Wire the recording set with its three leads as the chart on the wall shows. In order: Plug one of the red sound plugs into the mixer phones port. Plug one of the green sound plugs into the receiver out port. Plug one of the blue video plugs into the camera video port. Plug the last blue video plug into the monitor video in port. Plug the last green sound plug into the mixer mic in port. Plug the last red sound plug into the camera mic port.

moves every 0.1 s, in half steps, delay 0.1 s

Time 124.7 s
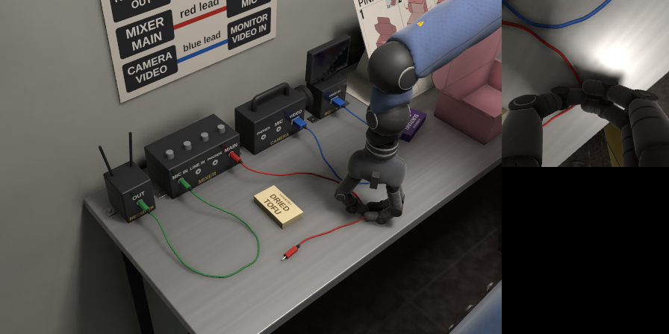C543 R559726456499600500596501472000t500490659i515505659m485504660e645586491

Ri500516501m500516501
Rt500491501
hold
Rm500502500
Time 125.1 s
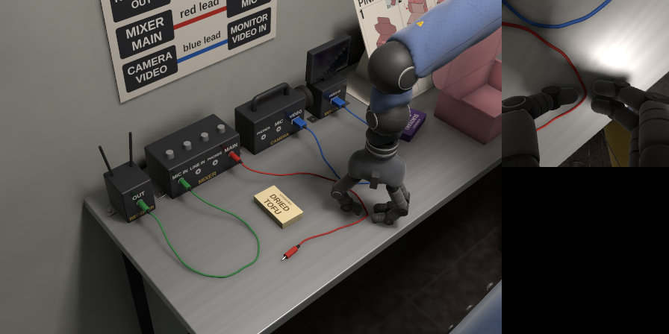C543 R559726456499600500596501473021t500477659i515521660m485521660e645586491

hold
hold
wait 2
R497476497
R493454493503502503500e516470493
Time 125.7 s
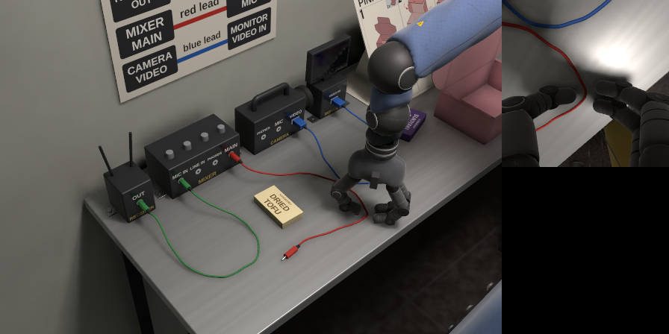C543 R559726456500600500596500472024t500475659i515523660m485522660e645586491

R471440478509512513500e509464492
R446436463516520520500
R427440451519526523500
R415452448518530522500e417470499
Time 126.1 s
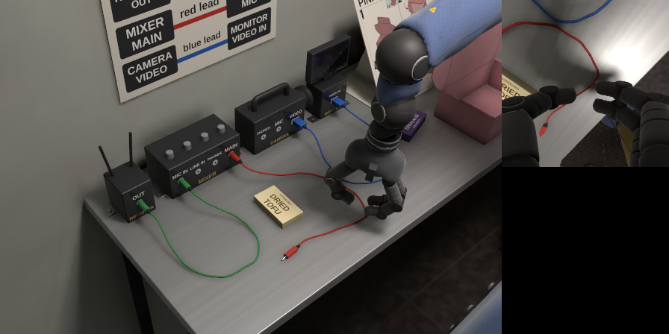C543 R550713451489599509592514463024t500476659i515523660m485523660e644579489

R414472449505530512500e390478493
R417492452493528498500e383492492
R422508458483524488500e394508492
R431518461478522482500e405520493
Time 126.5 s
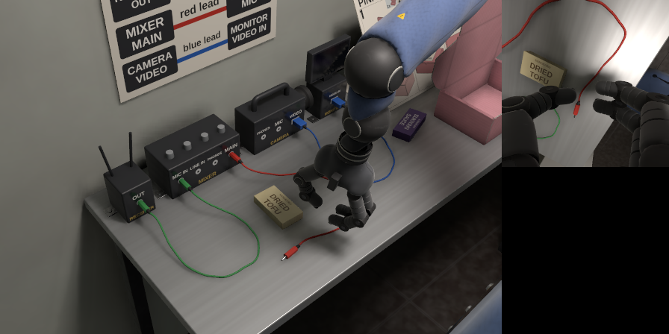C543 R532709441487598514581518444024t500476659i515523660m485523660e620573488

R443518468479518484500e431524496
R457514475482512487500
R476506484490506493500
hold
